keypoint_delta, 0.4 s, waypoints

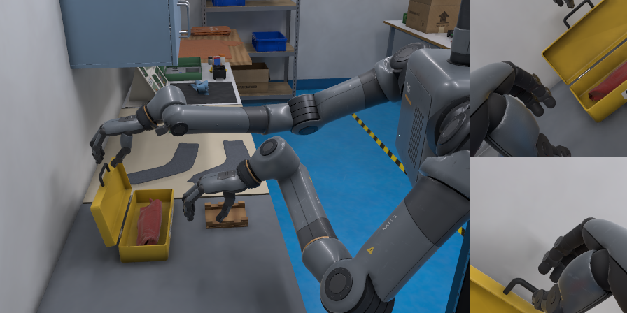R -331 505 1056, -38 92 -4, -92 -38 -7, 20, tips 17 29 123, 25 65 125, 6 65 125, -14 66 121. L -72 571 904, -30 95 2, 95 30 -3, 50, tips 17 -13 123, 27 -80 125, 6 -80 124, -16 -80 121. Base. Camera 1495, 0 43 90, 100 1 0

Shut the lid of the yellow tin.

R486523503495497499505501500t500502500i500496499m500497499r500496500 L499500499498498502506502503t500500500i500500500m500500500r500500500 B500500500
